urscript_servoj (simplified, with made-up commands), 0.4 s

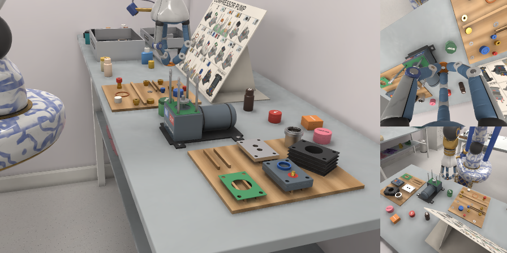R joints 22 13 -9 106 3 60 -44, 422 -204 164, 1 0 -100, 98 21 1, 14, tips 0 -14 146, 14 7 146, -12 7 147. Torso joints 541. Base. Camera -198 -958 406, 62 67 -40, 74 -67 3
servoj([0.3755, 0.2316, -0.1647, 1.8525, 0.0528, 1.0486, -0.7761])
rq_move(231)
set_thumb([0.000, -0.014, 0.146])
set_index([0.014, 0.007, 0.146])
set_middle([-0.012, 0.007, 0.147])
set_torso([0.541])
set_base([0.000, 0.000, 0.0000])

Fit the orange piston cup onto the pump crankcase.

servoj([0.5092, 0.2655, -0.2403, 1.7116, 0.0693, 1.1671, -0.8991])
rq_move(255)
set_thumb([0.000, -0.006, 0.142])
set_index([0.003, 0.002, 0.141])
set_middle([-0.002, 0.001, 0.140])
